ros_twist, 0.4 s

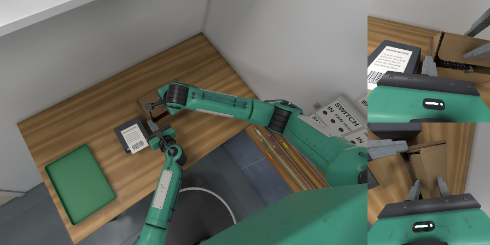R 621 -46 987, 39 8 -92, 90 17 39, 45. L 573 37 940, 91 16 -37, 17 -98 1, 0. Camera 241 116 1839, 29 -22 -93, -42 -90 8

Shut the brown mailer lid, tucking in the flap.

right_twist: {linear: {x: -0.013, y: 0.002, z: -0.033}, angular: {x: 0.05, y: -0.25, z: 0.00}}
right_gripper: {position: 0.049}
left_twist: {linear: {x: 0.001, y: 0.000, z: -0.001}, angular: {x: 0.00, y: 0.00, z: 0.00}}
left_gripper: {position: 0.000}
